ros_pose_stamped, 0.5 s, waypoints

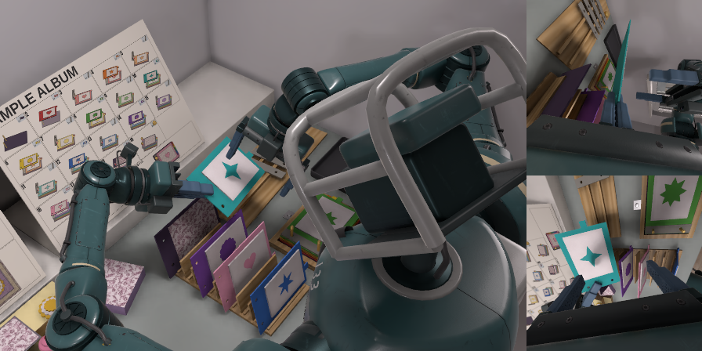R 432 -172 205, 32 18 -93, -91 -22 -35, 110. L 494 -92 167, -41 -81 -42, -49 -20 85, 2. Base. Camera -147 456 1037, 48 -53 -70, -74 -67 0
right_pose: {position: {x: 0.4317, y: -0.1716, z: 0.2047}, orientation: {x: -0.776, y: 0.602, z: -0.072, w: 0.171}}
right_gripper: {position: 0.1100}
left_pose: {position: {x: 0.4942, y: -0.0922, z: 0.1674}, orientation: {x: 0.773, y: -0.338, z: -0.031, w: 0.536}}
left_gripper: {position: 0.0016}
base: {forward: 0.0000, left: 0.0000, turn_left: 0.000}

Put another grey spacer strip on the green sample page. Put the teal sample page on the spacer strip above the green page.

right_pose: {position: {x: 0.4440, y: -0.1656, z: 0.1964}, orientation: {x: -0.777, y: 0.596, z: -0.080, w: 0.187}}
left_pose: {position: {x: 0.4680, y: -0.1513, z: 0.1614}, orientation: {x: 0.768, y: -0.281, z: -0.081, w: 0.569}}
left_gripper: {position: 0.0000}
base: {forward: 0.0006, left: 0.0007, turn_left: 0.000}
